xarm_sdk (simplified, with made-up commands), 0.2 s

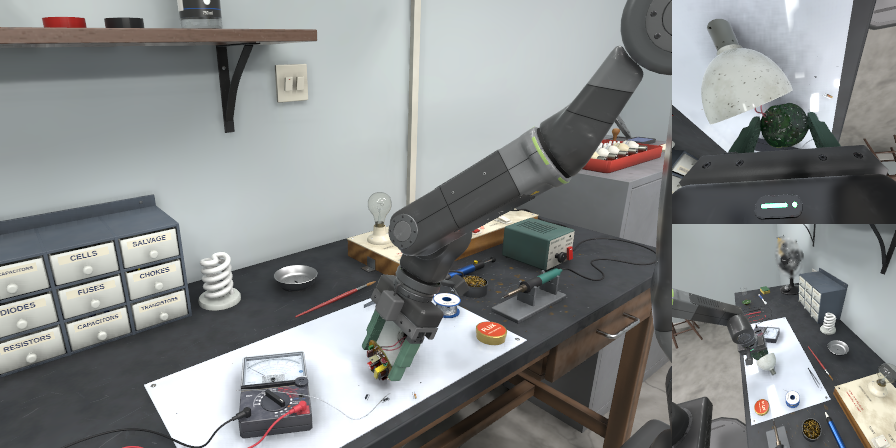R 232 -395 42, 33 -18 -93, 11 98 -15, 67. Camera 663 102 500, -54 -77 -33, -81 58 -3
arm.set_servo_cartesian([231.5, -394.7, 41.7, -170.7, 20.2, 176.8])
arm.set_gripper_position(516)

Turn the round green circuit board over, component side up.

arm.set_servo_cartesian([231.8, -394.8, 39.1, -169.1, 28.7, 176.4])
arm.set_gripper_position(495)
